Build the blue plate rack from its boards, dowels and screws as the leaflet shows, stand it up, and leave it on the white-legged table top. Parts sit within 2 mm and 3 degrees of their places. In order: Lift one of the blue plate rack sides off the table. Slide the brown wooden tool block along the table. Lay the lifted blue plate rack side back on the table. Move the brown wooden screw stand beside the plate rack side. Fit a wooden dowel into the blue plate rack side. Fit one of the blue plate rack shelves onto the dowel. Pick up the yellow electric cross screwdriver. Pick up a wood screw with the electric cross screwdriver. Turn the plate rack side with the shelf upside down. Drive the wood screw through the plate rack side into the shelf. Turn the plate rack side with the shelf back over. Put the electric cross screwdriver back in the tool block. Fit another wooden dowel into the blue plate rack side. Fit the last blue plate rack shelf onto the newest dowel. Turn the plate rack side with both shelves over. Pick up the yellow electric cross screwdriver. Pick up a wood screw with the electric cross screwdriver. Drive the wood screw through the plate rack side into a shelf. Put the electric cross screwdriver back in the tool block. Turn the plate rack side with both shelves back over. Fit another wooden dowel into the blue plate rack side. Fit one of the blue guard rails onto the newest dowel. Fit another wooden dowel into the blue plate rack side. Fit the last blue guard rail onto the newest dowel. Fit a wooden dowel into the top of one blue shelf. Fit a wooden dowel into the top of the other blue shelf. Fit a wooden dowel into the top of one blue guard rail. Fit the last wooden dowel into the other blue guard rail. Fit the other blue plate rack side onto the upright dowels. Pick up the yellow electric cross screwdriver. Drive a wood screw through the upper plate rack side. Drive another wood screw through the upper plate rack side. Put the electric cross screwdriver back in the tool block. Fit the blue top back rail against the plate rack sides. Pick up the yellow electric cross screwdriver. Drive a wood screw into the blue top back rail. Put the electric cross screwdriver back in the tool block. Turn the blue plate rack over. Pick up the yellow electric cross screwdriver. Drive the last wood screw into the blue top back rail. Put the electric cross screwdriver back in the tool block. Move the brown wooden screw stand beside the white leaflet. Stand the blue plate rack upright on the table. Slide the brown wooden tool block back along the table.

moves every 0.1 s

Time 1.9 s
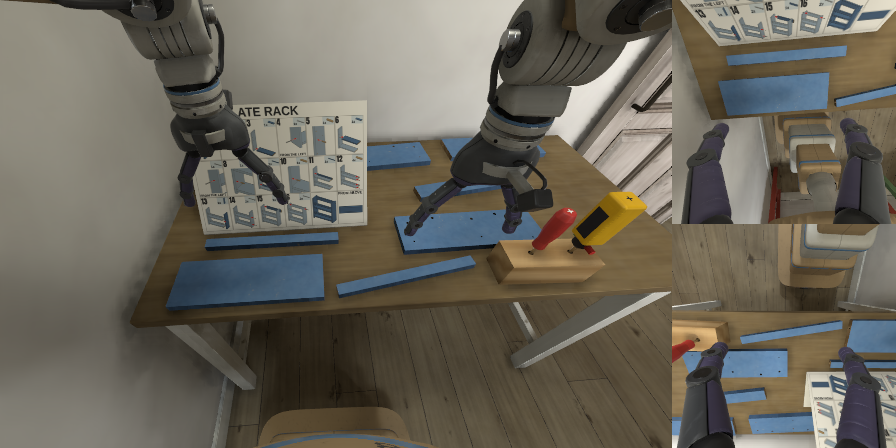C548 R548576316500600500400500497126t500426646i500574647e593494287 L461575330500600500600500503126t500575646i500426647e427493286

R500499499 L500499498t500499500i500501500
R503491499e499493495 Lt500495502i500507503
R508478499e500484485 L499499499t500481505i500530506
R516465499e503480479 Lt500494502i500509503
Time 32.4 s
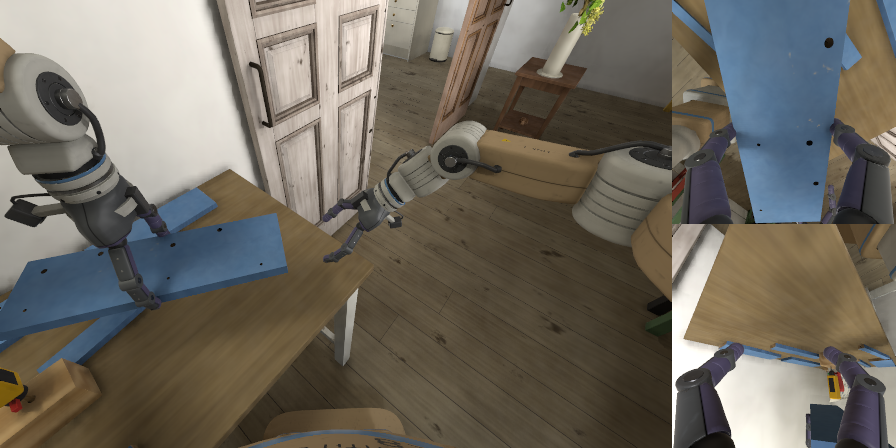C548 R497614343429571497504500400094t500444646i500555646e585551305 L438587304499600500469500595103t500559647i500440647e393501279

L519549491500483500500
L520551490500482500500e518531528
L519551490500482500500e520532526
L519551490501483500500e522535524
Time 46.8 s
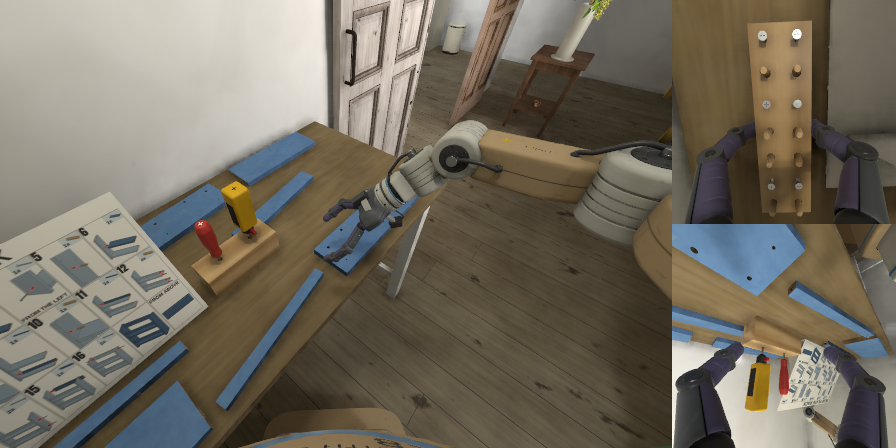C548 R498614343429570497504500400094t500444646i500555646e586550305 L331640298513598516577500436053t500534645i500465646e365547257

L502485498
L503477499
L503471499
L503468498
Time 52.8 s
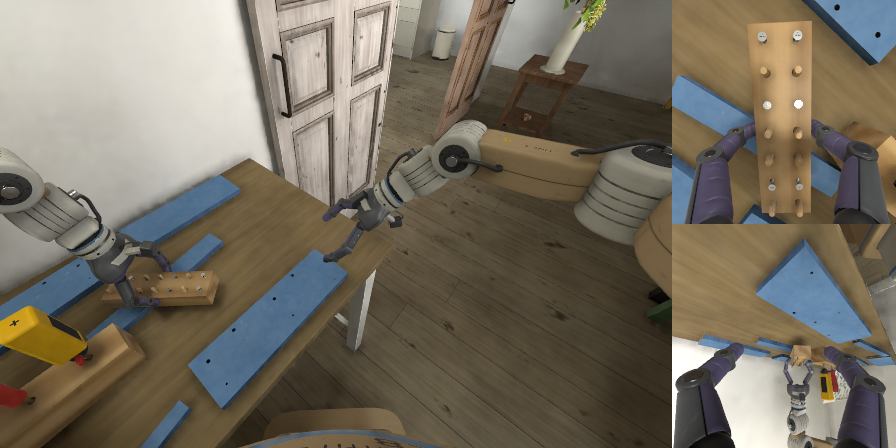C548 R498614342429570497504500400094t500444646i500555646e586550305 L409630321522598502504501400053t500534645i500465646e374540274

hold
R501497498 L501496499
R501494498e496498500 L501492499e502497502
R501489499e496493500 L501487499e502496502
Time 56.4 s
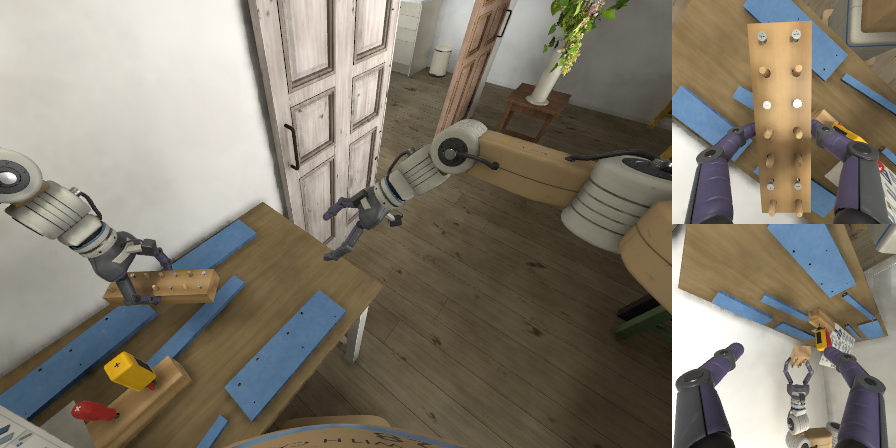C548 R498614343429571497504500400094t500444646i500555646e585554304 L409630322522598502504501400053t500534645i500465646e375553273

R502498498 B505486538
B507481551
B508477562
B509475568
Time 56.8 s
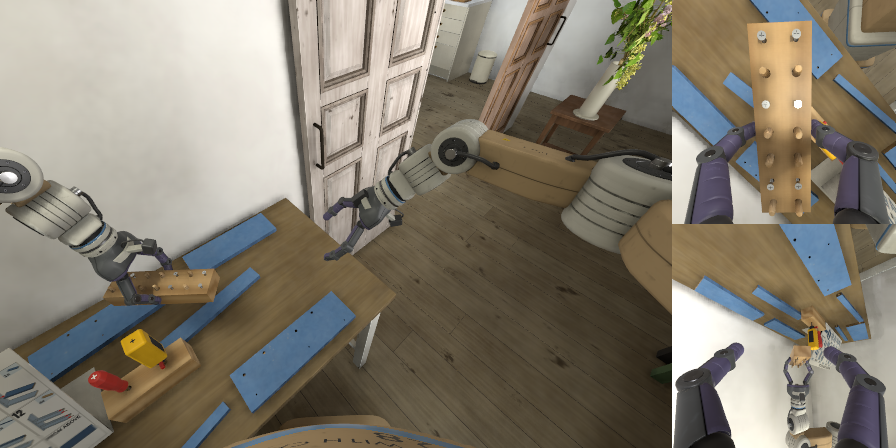C548 R498614344429570497504500400094t500444646i500555646e585554304 L409630322522598502504501400053t500534645i500465646e375553273

B510474569
B510475568
B508478559
B506482549
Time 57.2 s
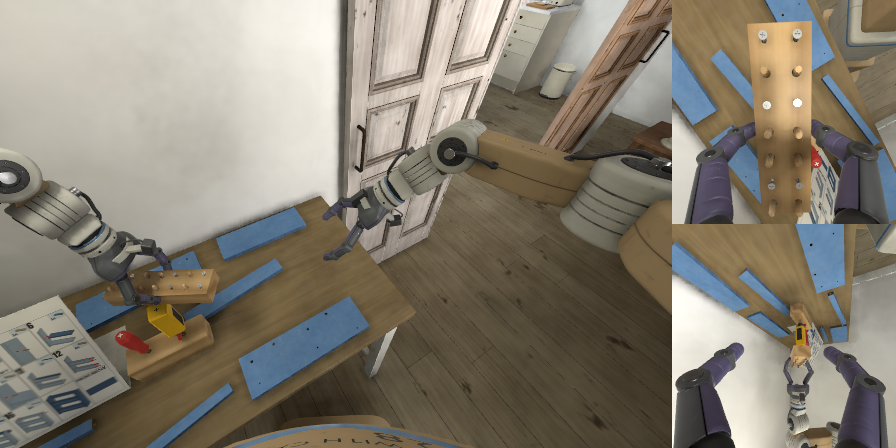C548 R497614343429570497504500400094t500444646i500555646e584554304 L409630322522598502504501400053t500534645i500465646e375553272

B504487535
B503493519
B502496510
B503494516
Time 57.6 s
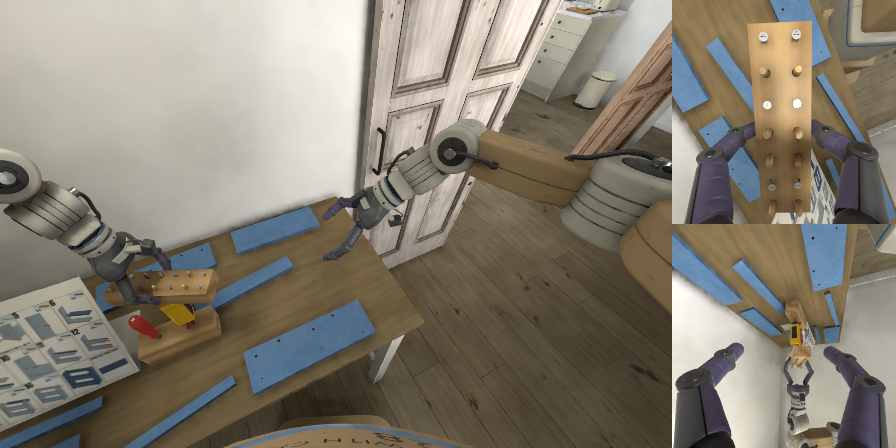C548 R497614343429570497504500400094t500444646i500555646e584554305 L409630322522598502504501400053t500534645i500465646e375553272

B506489532
B509485546
B512481558
B514478565
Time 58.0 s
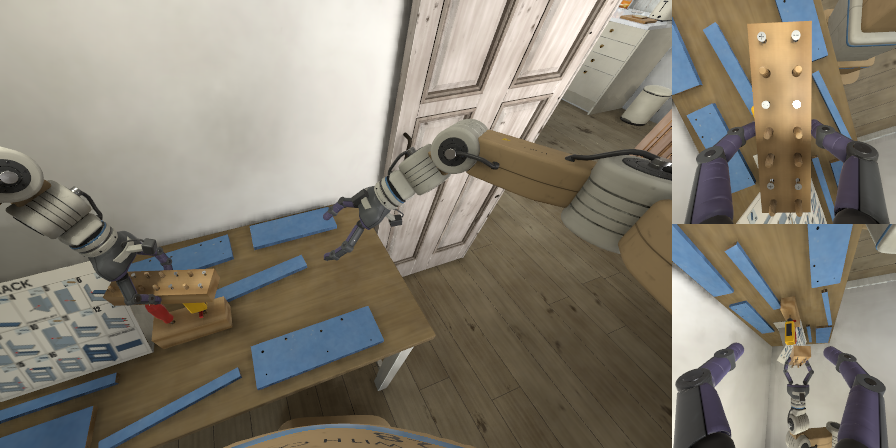C548 R498614344429570497504500400094t500444646i500555646e585554305 L409630323522598502504501400053t500534645i500465646e375553273

B514477569
B514477570
B513479564
B511482553
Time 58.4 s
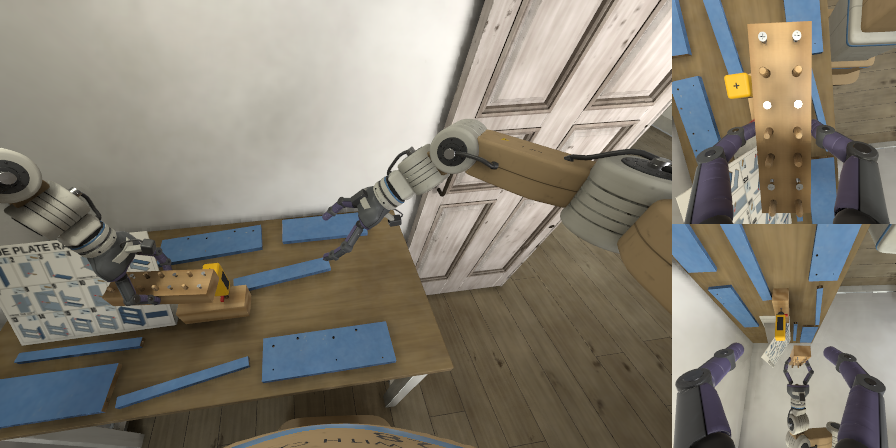C548 R497614343429570497504500400094t500444646i500555646e584554304 L409630322522598502504501400053t500534645i500465646e375553272

B509485542
B505490527
B502496511
hold
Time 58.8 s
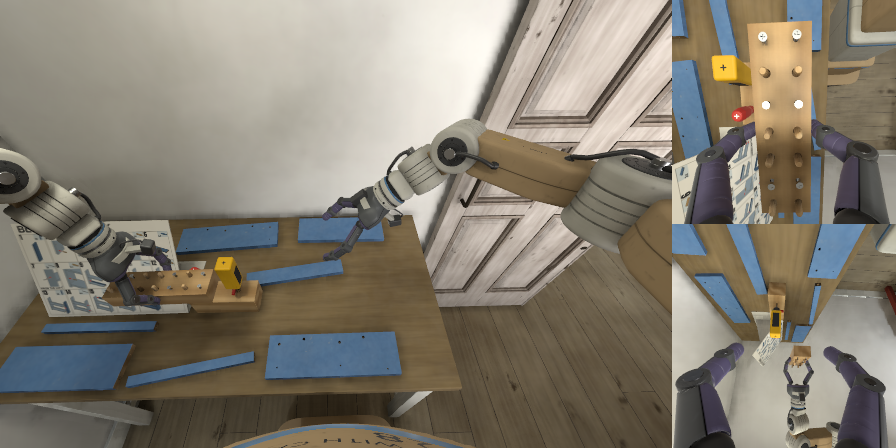C548 R497614343429570497504500400094t500444646i500555646e584554304 L409630322522598502504501400053t500534645i500465646e374553272

hold
hold
hold
Lt500461485i500556469
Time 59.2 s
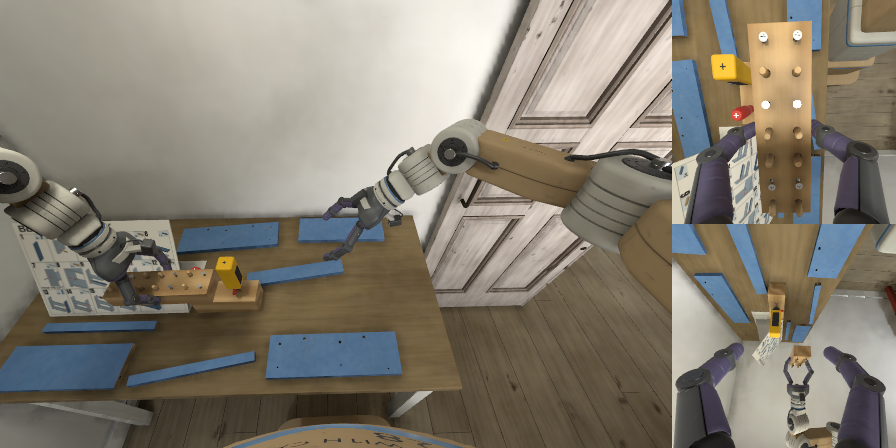C548 R498614343429571497504500400094t500444646i500555646e584554304 L409630322522598502504501400053t500534645i500465646e375553273

hold
hold
hold
hold
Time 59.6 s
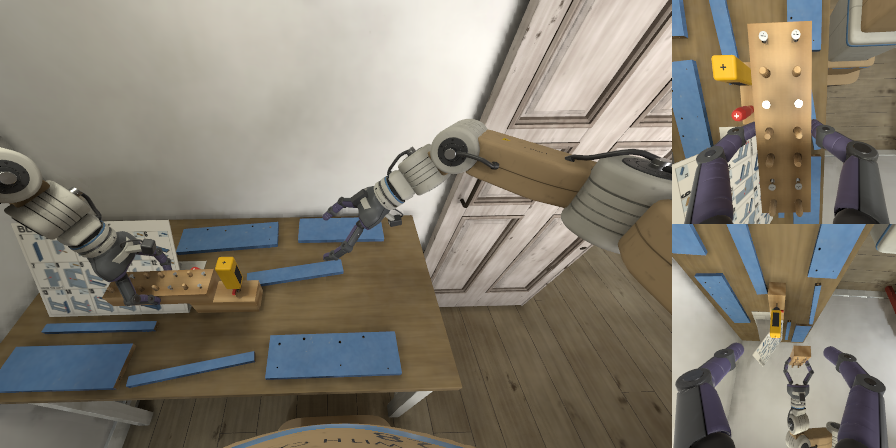C548 R498614343429570497504500400094t500444646i500555646e584554304 L409630322522598502504501400053t500534645i500465646e375553272

R502501498 L501500498
R502506498e496508501 L502505498e503509503
R501512498e496515501 L502510499e503516503
R501516498e496519501 L501515499e502519503
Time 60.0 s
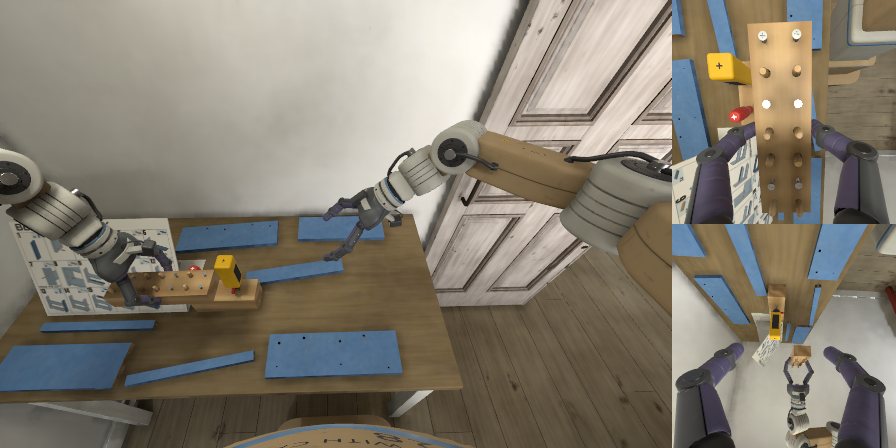C548 R498614343429570497504500400094t500444646i500555646e584554304 L409630322522598502504501400053t500534645i500465646e375554273

R501520498e496522501 L501519499e502521503
R502524498e495524500 L501523498e502524503
R502525498e495524500 L501523498e503524503
R501522499e495521500 L502520498e502521503
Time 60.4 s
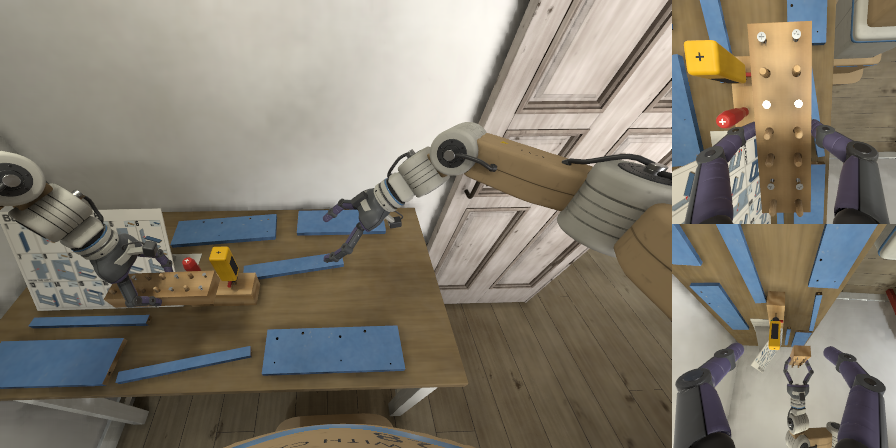C548 R498616343429571497504500400094t500444646i500555646e584555304 L409632322522598502504501400053t500534645i500465646e375555272

R501519498e496520501 L502518499e502520503
R501519498e496521501 L501518499e502520503
R501520498e496521501 L501518498e502521503
R501519498e496521501 L501517498e502521503
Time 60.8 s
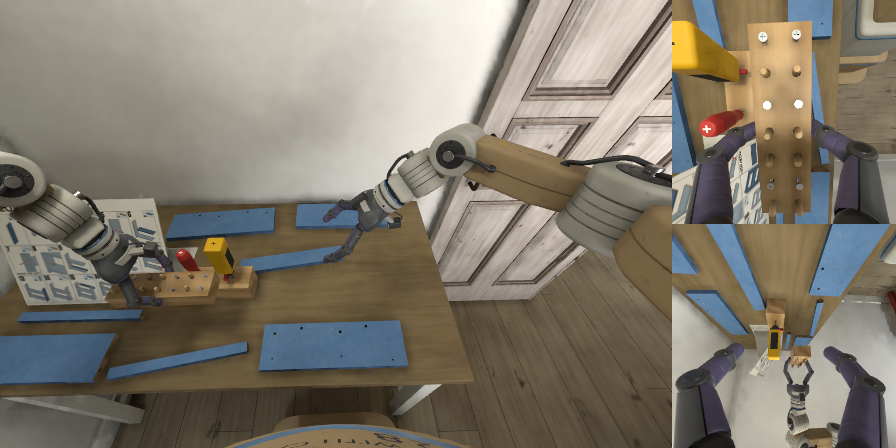C548 R498616343429571497504500400094t500444646i500555646e584556304 L409632322522598502504501400053t500534645i500465646e375554272

R502519498e497520501 L501517498e502521503
R502518498e497520501 L501517499e502520503
R501518498e496520501 L501518499e502520503
R501519498e496520501 L501517499e502520503
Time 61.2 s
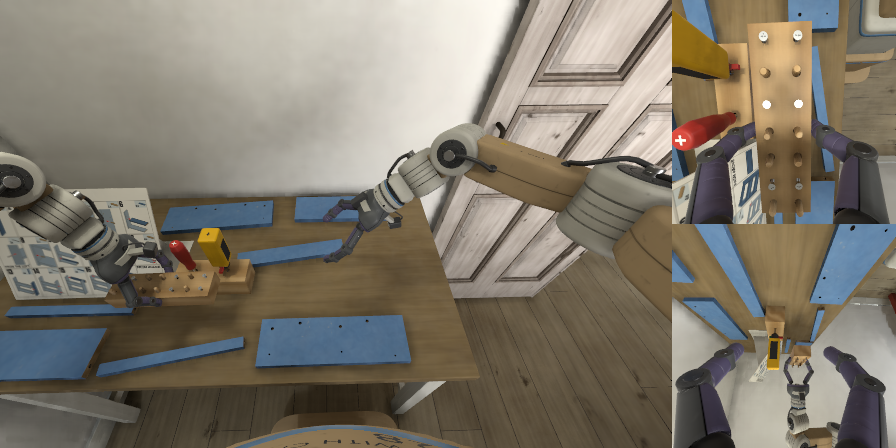C548 R498616343429570497504500400094t500444646i500555646e584556304 L409632322522598502504501400053t500534645i500465646e375554272

R501519498e496520501 L502517498e502520503
R501518498e497519501 L502516498e502519503
R501517498e497519501 L501516499e502519503
R502518499e497519501 L501516499e502520503
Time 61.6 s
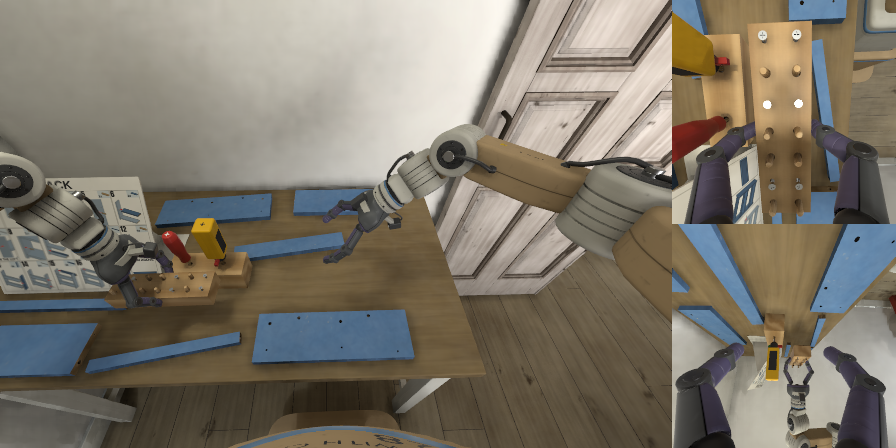C548 R497616343429570497504500400094t500444646i500555646e584556304 L409632322522598502504501400053t500534645i500465646e375554272

R502520498e497521501 L501518499e502521503
R501518498e497521501 L501518499e502520503
R501518498e497521501 L501517498e501520503
R501519499e497521501 L501518498e501521502
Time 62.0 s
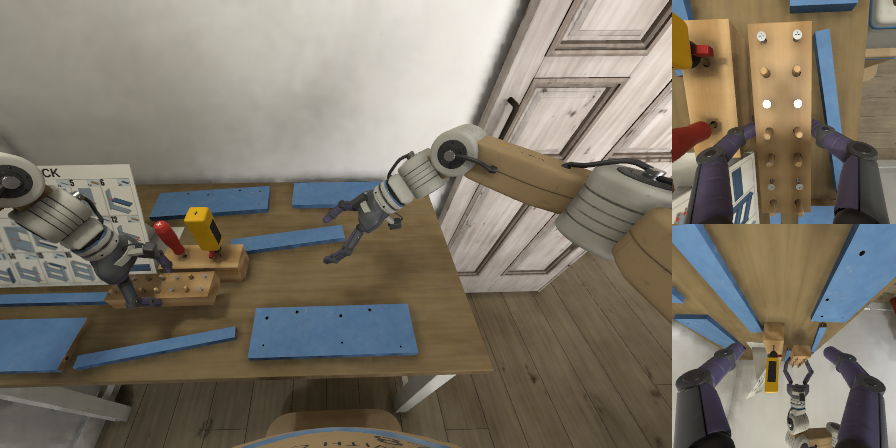C548 R498616343429571497504500400094t500444646i500555646e584556304 L409631322522598502504501400053t500534645i500465646e375554272

R501518499e497520501 L501517499e501521503
R501514498e498519502 L501513499e501519503
R501508498e498513501 L501507499e501513503
R502504499 L501502498
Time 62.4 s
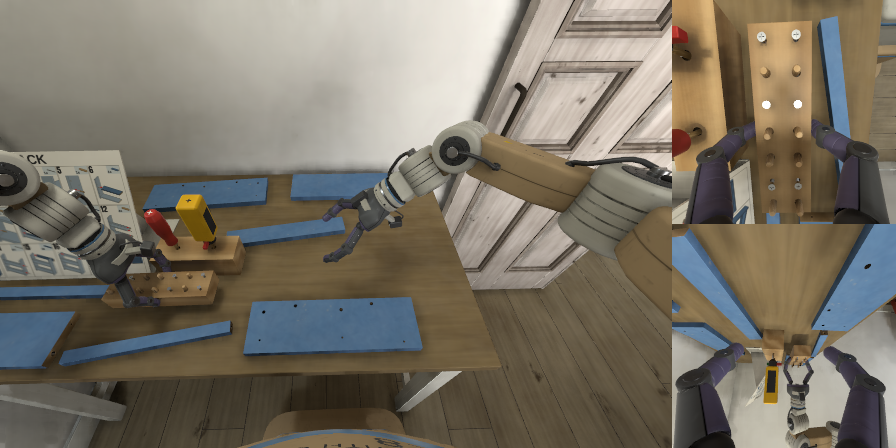C548 R498614342429570497504500400094t500444646i500555646e584556304 L409630321522598502504501400053t500534645i500465646e375554272

hold
hold
hold
R501499498
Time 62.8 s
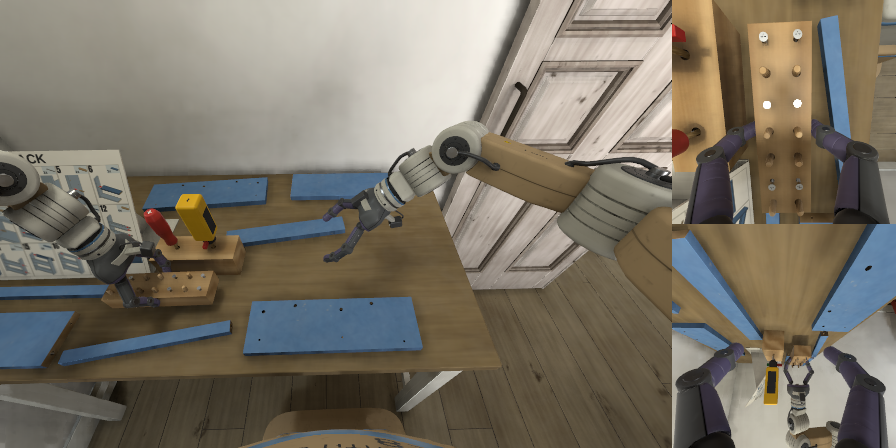C548 R498614343429570497504500400094t500444646i500555646e584556304 L409630321522598502504501400053t500534645i500465646e375554272

L501497499
L502488498
L503476498
L503464498
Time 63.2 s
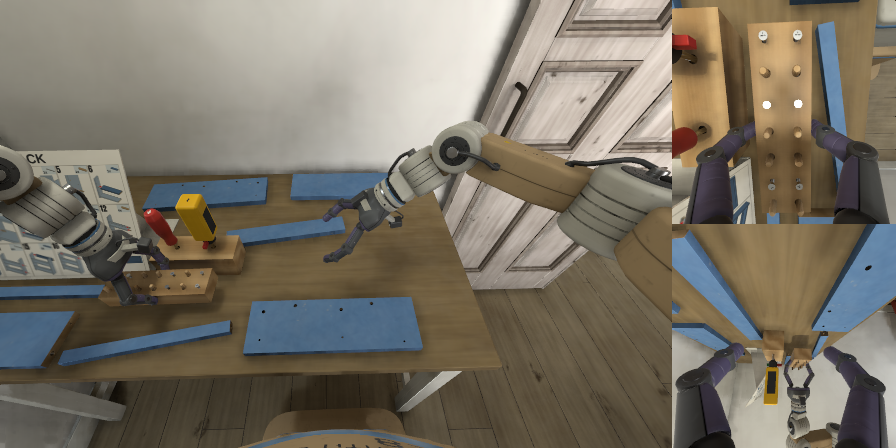C548 R498614342429570497504500400094t500444646i500555646e584556304 L409626321522598502504501400053t500534645i500465646e374551272

L504457498
L504481498e500472504
L503517498e502489506
L501534499e504504505
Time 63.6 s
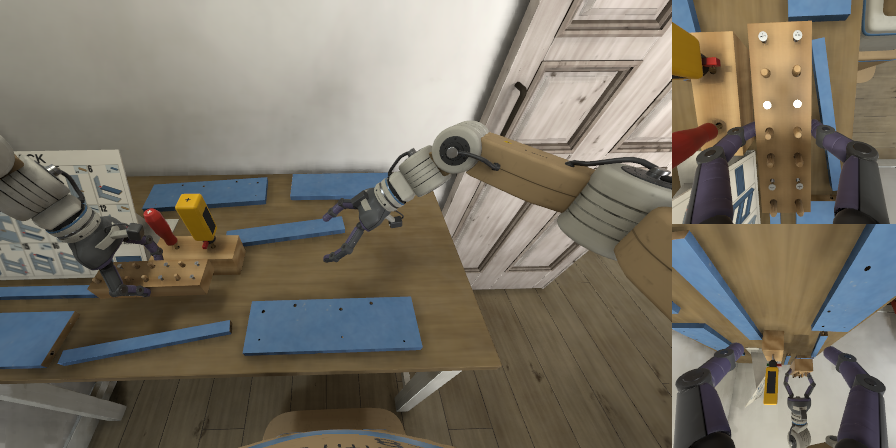C548 R498614342429570497504500400094t500444646i500555646e584556304 L410620321521598502504501400053t500534645i500465646e373540273

L500532499500501500500e505511506
L501520498
hold
hold
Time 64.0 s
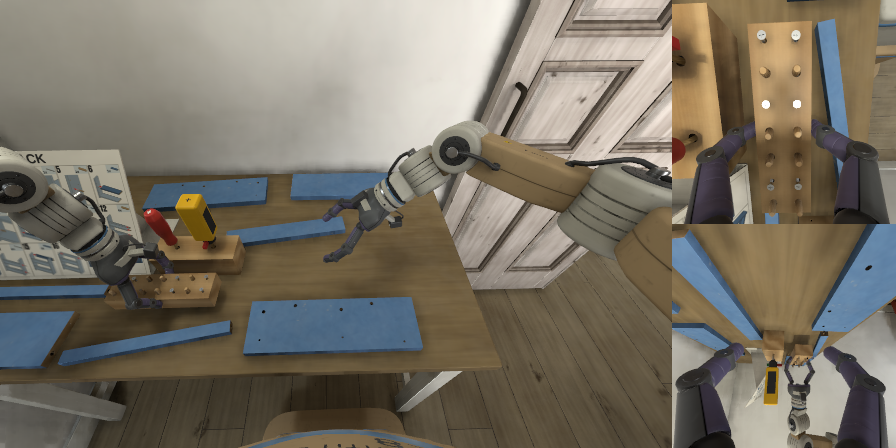C548 R498614342429571497504500400094t500444646i500555646e584556304 L410630320522598501503500400053t500534645i500465646e374544273

hold
L501507500
L501516500501499500500
L500518499
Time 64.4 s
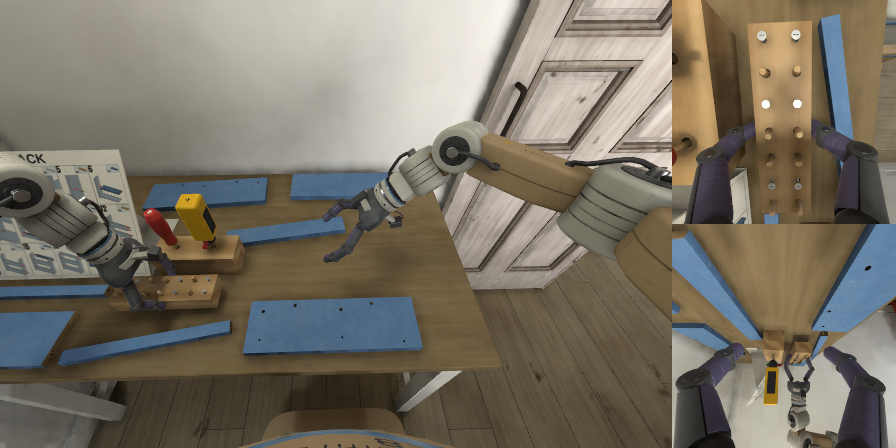C548 R498614342429570497504500400094t500444646i500555646e584556304 L410634321522598502504501400053t500534645i500465646e374546274

L500515498
L501510498
L501506498
hold
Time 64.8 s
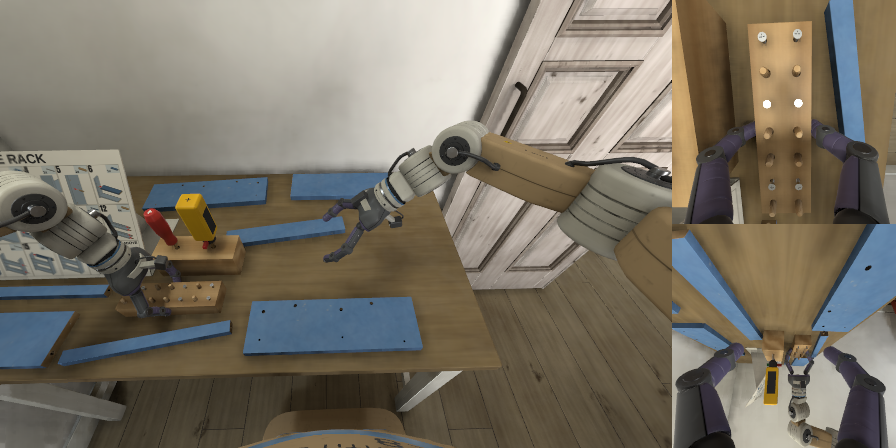C548 R498614342429570497504500400094t500444646i500555646e584556304 L410640321522598502504501400053t500534645i500465646e375549274

hold
L501499499
hold
L501500499t500470490i500546480
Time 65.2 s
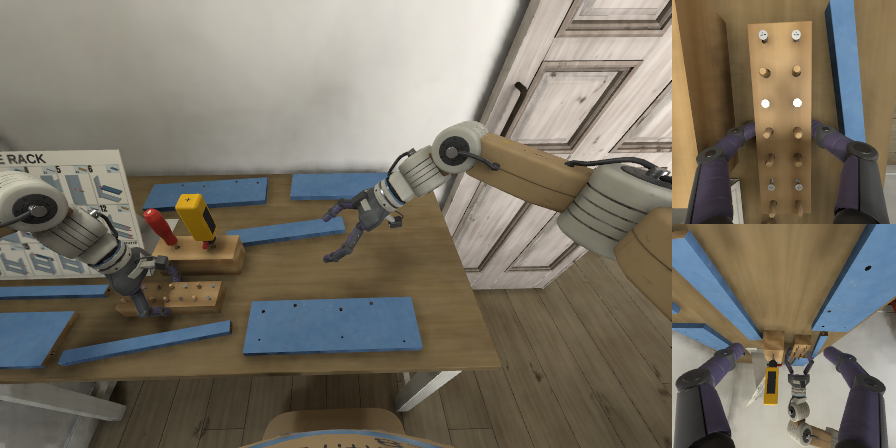C548 R498614342429570497504500400094t500444646i500555646e584556304 L410640321522598502504501400053t500534645i500465646e375549274

Lt500489498i500517497
Lt500501500i500499500
Lt500503500i500497500
Lt500504500i500496500
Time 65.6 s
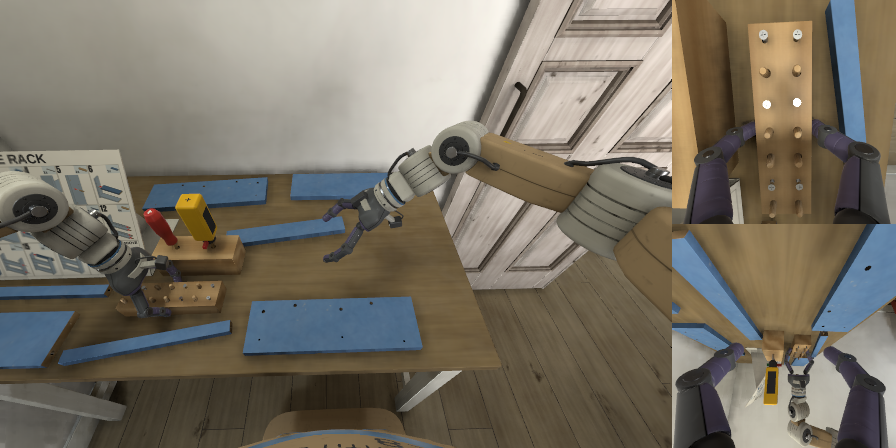C548 R498614343429570497504500400094t500444646i500555646e584556304 L410640321522598502504501400057t500537645i500463646e375549274

Lt500508500i500492500
Li500494500
Lt500504500
Li500499500
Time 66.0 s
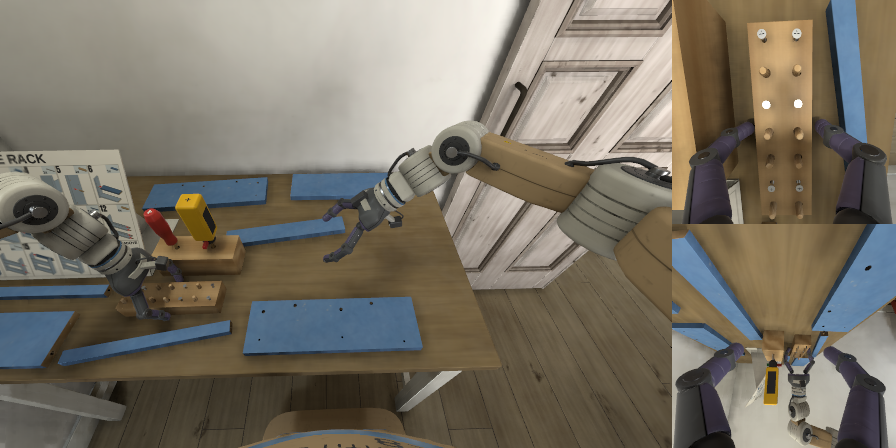C548 R498614342429570497504500400094t500444646i500555646e584556304 L410640321522598502504501400071t500544645i500457646e375549274

hold
hold
hold
L501485499
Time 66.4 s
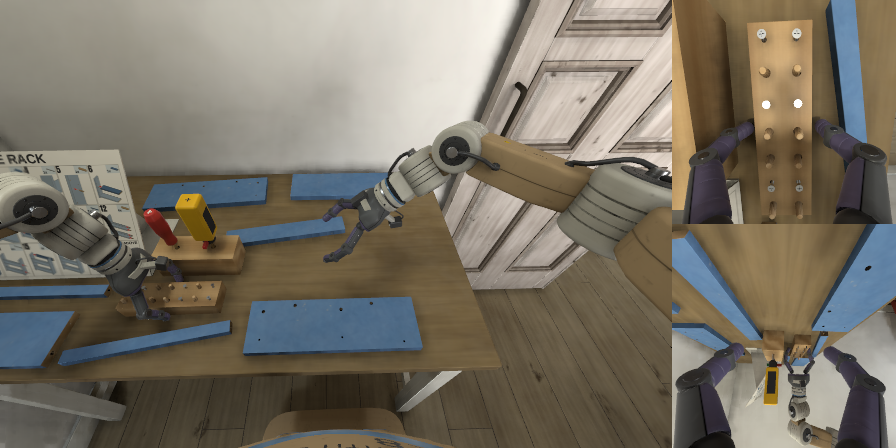C548 R498614342429570497504500400094t500444646i500555646e584556304 L410640321522598502504501400071t500544645i500456646e375549274

L501471499
L501465499
L501469498
L501480499
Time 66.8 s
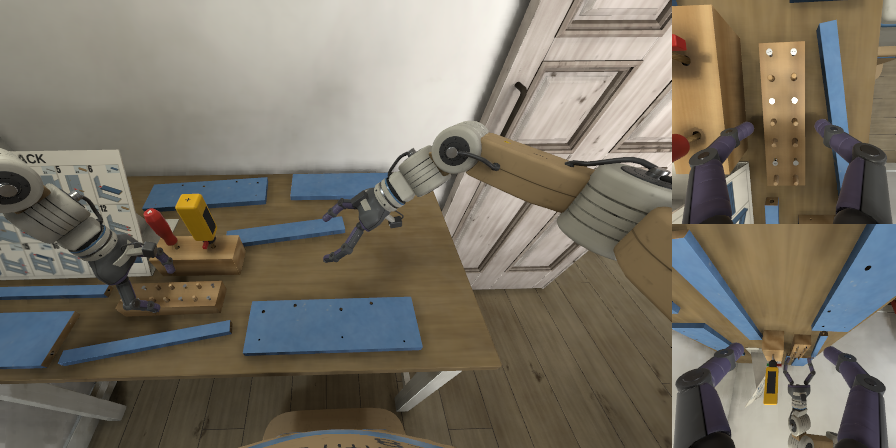C548 R498614342429570497504500400094t500444646i500555646e584556304 L410628321522598503504502400072t500544645i500456646e373544272

L501493499
hold
hold
hold
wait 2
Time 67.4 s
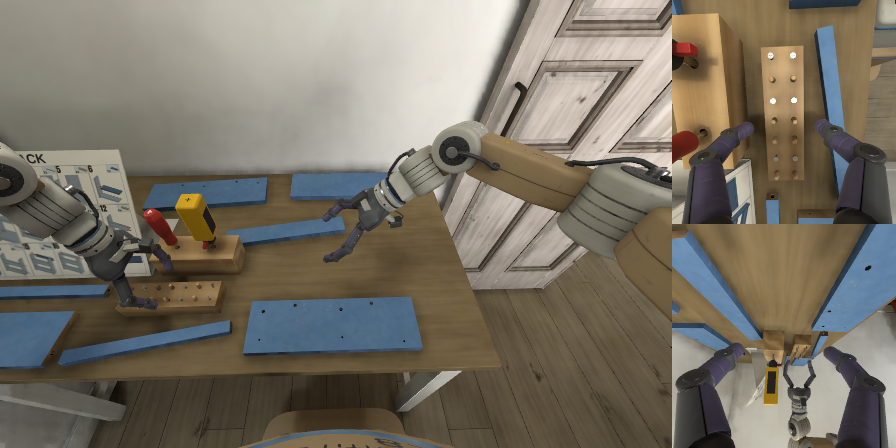C548 R498614342429570497504500400094t500444646i500555646e584556304 L410627321522598502504501400072t500544645i500456646e373543273

hold
hold
L506485497501507502500t500488500i500512500e503489506
L512472496503516505500e506477508
L520468495504525507500t500488500i500512500e513466514
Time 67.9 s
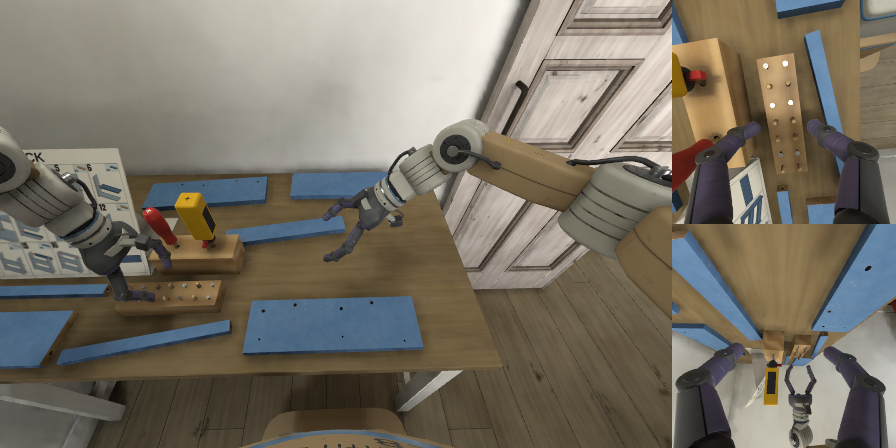C548 R498614342429571497504500400094t500444646i500555646e584556304 L413619320517598502488504401051t500534646i500466646e374538273

L526474495503532509500t500489500i500512500e521462521
L526497495502534510500t500489500i500512500e529477527
L524519494501534510500t500489500i500512500e530496528
L519528495501527508500t500496499i500506498e526507524
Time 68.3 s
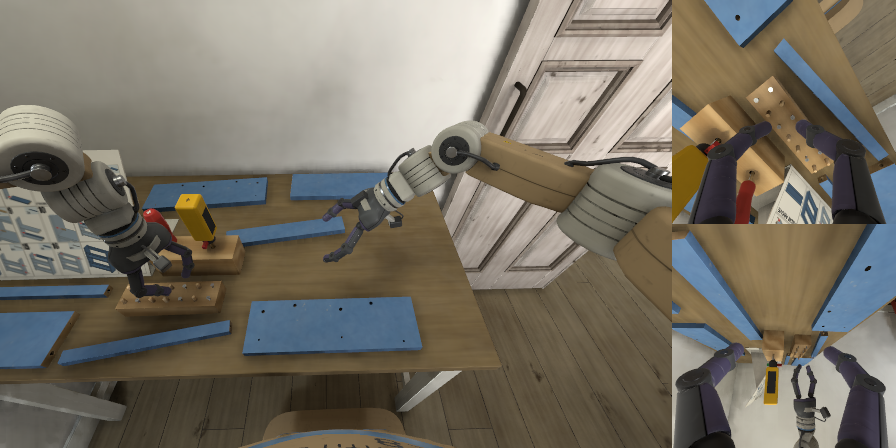C548 R497614342429570497504500400094t500444646i500555646e584556304 L423621318503600500442502419025t500520646i500479646e384528283

L514528496500519505500t500484495i500523491
L508517497500510502500t500495499i500508498
Lt500484494i500522490
Lt500500501i500499502
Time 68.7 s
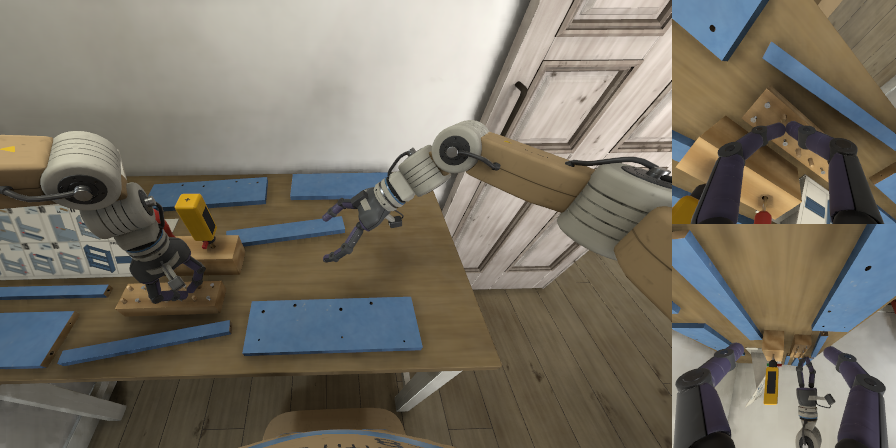C548 R497614342429570497504500400094t500444646i500555646e584556304 L426628317500600500432500427000t500509642i500496640e389532288

Lt500507504i500489506
hold
hold
L500505501t500502500
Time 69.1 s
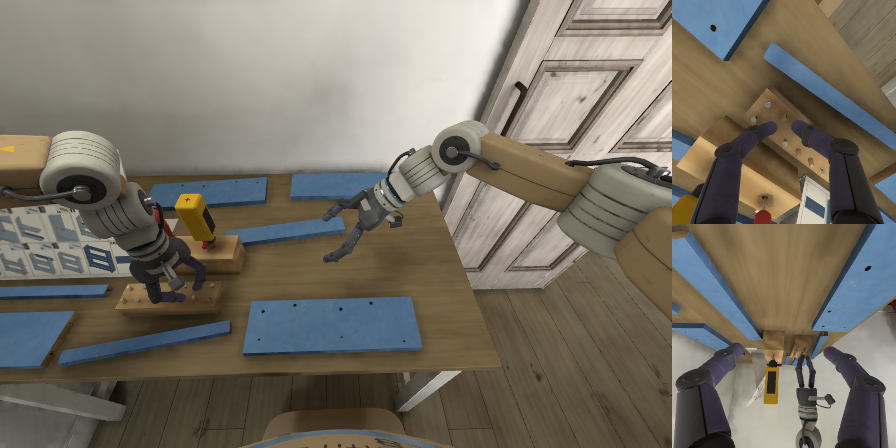C548 R497614342429570497504500400094t500444646i500555646e584556304 L426628317500600500432500427016t500517646i500484647e389531288

L500512502501499501500
L501512501i500499500
L501509499
L500507498
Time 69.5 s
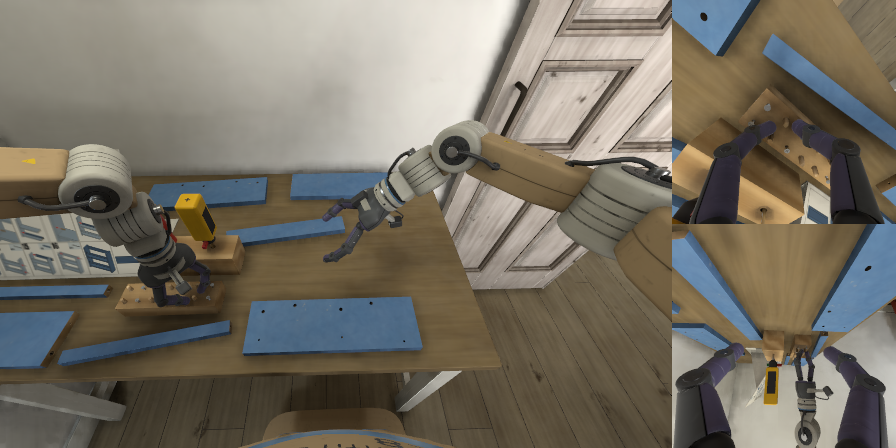C548 R497614342429570497504500400094t500444646i500555646e584556304 L425633318500600500432500426018t500517646i500483647e390535289

L500506498
hold
hold
hold
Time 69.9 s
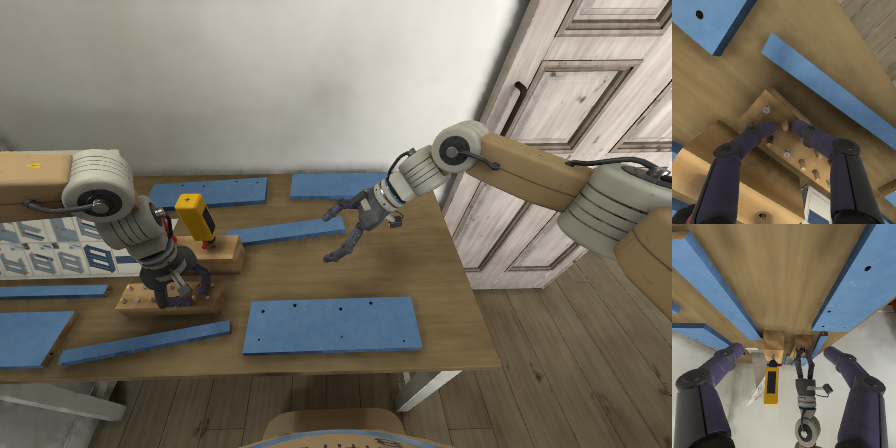C548 R497614342429570497504500400094t500444646i500555646e584556304 L425634318500600501432500426017t500517646i500484646e390536289

Li500499500
Lt500497500i500503500
Lt500496500i500505500
Lt500496500
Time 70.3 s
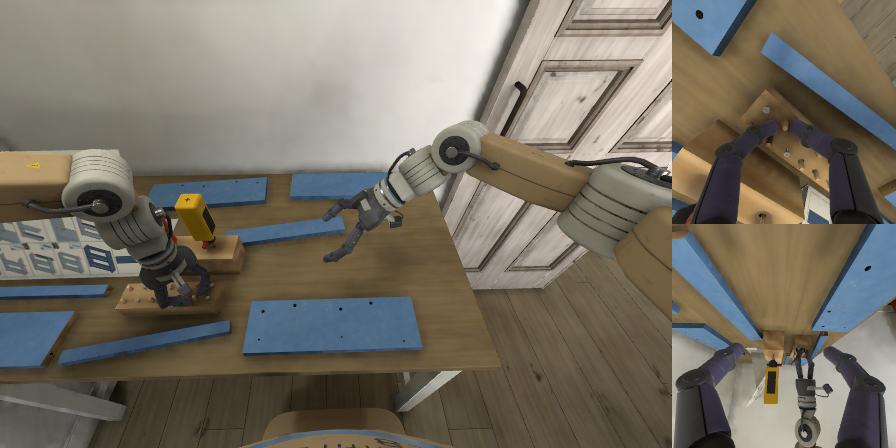C548 R497614342429570497504500400094t500444646i500555646e584556304 L425634318500600501432500426012t500515646i500486646e390536289

Lt500496500i500505500
Lt500496500i500505500
Lt500496500i500505500
L501500499t500501500i500505500
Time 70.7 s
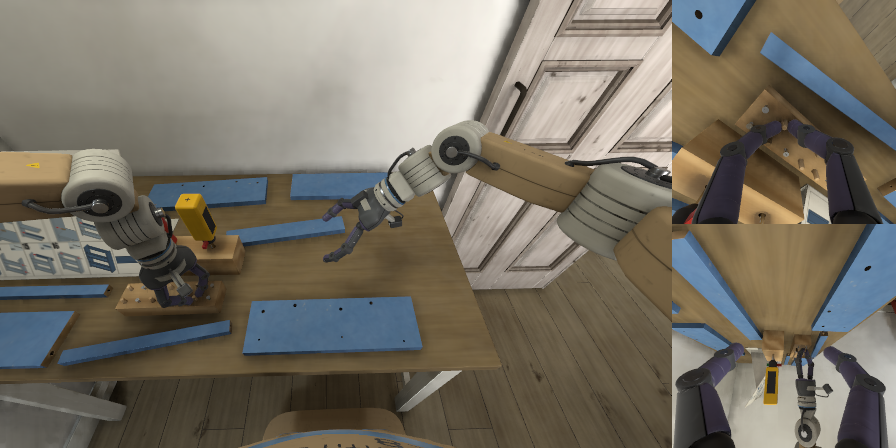C548 R497614343429570497504500400094t500444646i500555646e584556304 L425634318500600500432500426005t500512646i500490647e390536289

Lt500496498i500506497
Lt500490496i500512494
Lt500484493i500518490
hold
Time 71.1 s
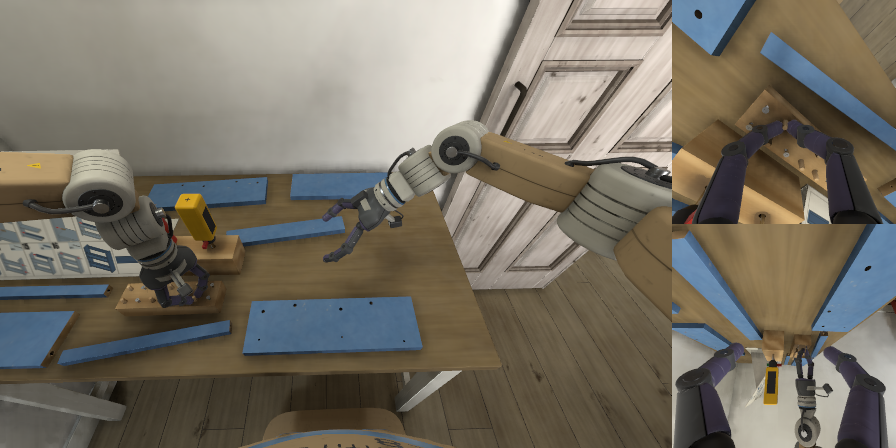C548 R497614342429570497504500400094t500444646i500555646e584556304 L425635318499600500432500426002t500511645i500492646e390536289

Li500518491
Lt500487494
hold
hold
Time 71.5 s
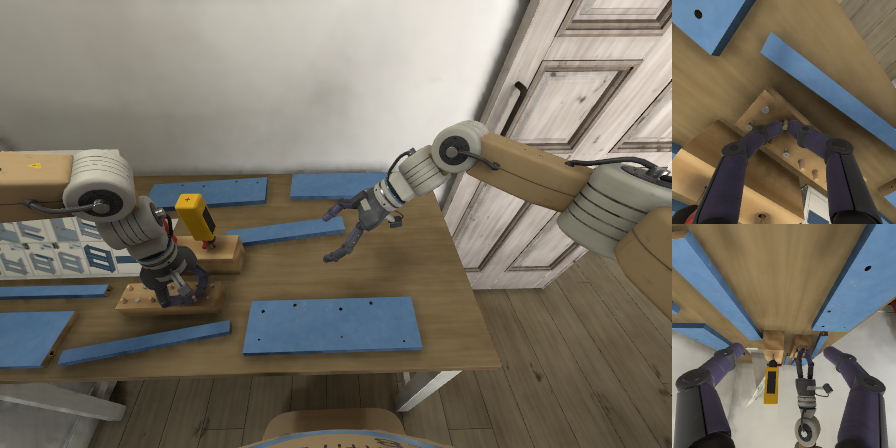C548 R497614342429570497504500400094t500444646i500555646e584556304 L425635318499600500432500426002t500511645i500492646e390536289

hold
hold
L501496499t500493497i500511495
L501492498t500491496i500513493
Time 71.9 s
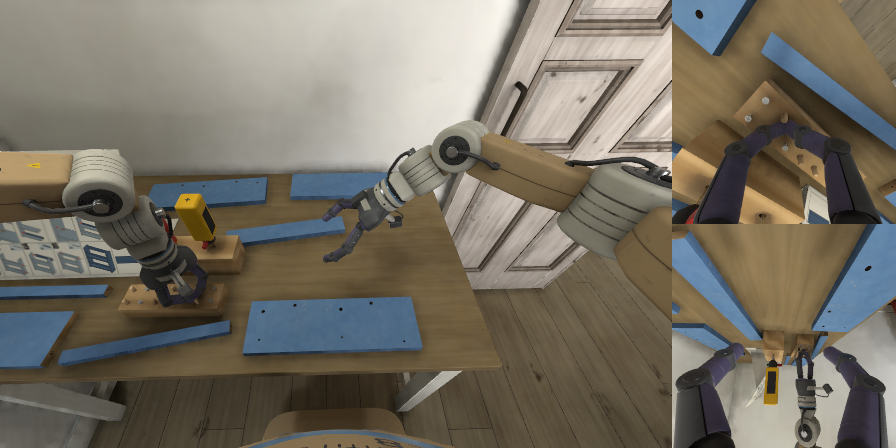C548 R497614342429570497504500400094t500444646i500555646e584556304 L426634318500600500432500426000t500507644i500497644e390536289

L500489498t500500502i500499502
L500487499t500499502
L501487499t500497501
L501488499t500496498i500505498
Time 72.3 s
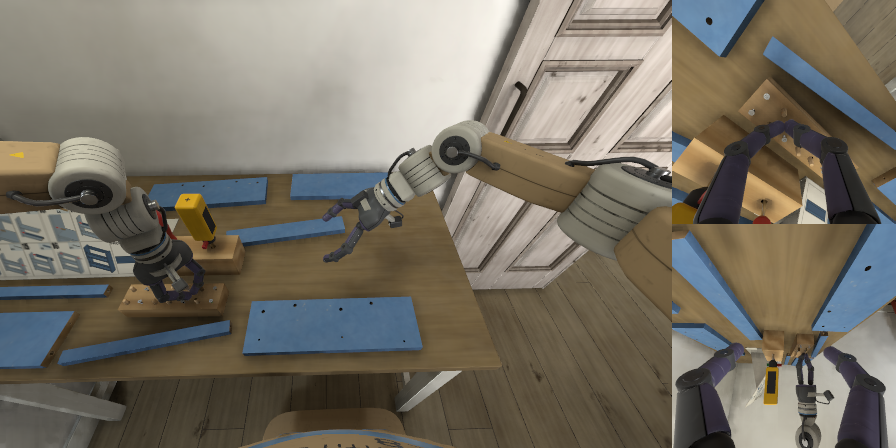C548 R498614342429570497504500400094t500444646i500555646e584556304 L425629318500600501432500426000t500507647i500494647e389533288

L501492499t500491495i500514493
Lt500486493i500522489
Lt500486493i500521489
hold
L503498497500501500500t500490494i500516491
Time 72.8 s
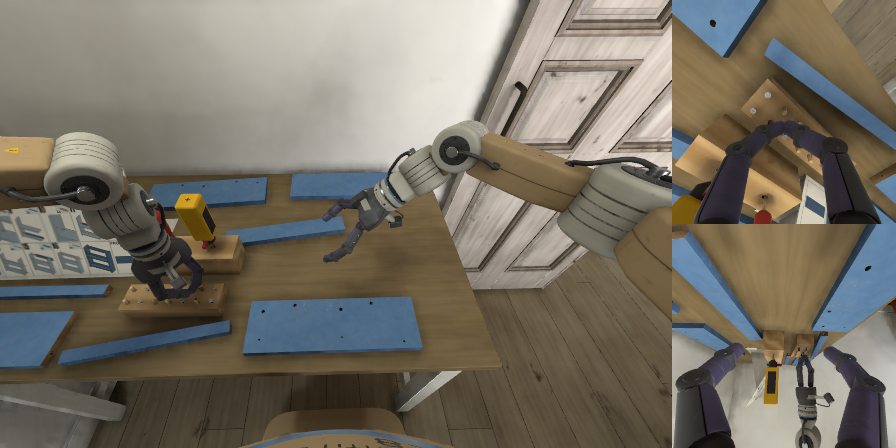C548 R497614342429570497504500400094t500444646i500555646e584556304 L425628318500600500432500426000t500506646i500495646e389532288

L506496493500503500500t500500498i500503497
L506496493500503500500t500510500i500490500
Lt500512500i500485501
Lt500510501i500487502
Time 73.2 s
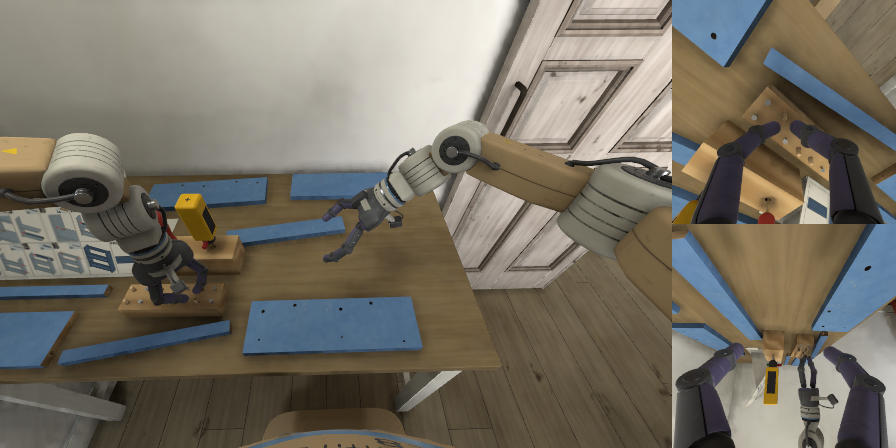C548 R497614342429570497504500400094t500444646i500555646e584556304 L427628316500600500430500429015t500517645i500486646e389532288

Lt500504501i500493501
hold
hold
L501505499t500499500i500501500
L501512499499501500500i500501500
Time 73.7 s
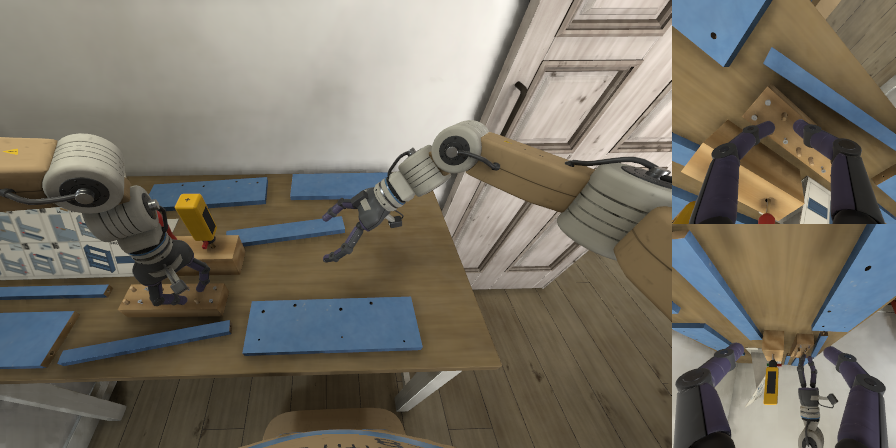C548 R497614342429570497504500400094t500444646i500555646e584556304 L427629317500600500430500429020t500519646i500482647e389533288

L501513499t500499500
L501510499i500501500
L501508498
L500505499
